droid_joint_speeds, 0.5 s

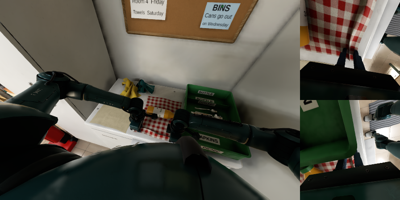R joints 60 21 -96 102 58 -81 -6, 349 -29 14, 1 0 -100, -100 -2 -1, 20. L joints 67 45 -105 113 -118 69 -13, 347 167 14, 0 -1 -100, -100 -3 0, 22. Torso joints 507. Base. Camera 102 24 582, 62 20 -75, 31 -95 0

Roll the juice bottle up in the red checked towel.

[0.01, -0.01, 0.01, -0.05, 0.02, 0.01, -0.03, 0.92, 0.01, -0.01, 0.01, -0.05, 0.03, -0.01, -0.04, 0.92, 0.000, 0.000, 0.000, 0.000]
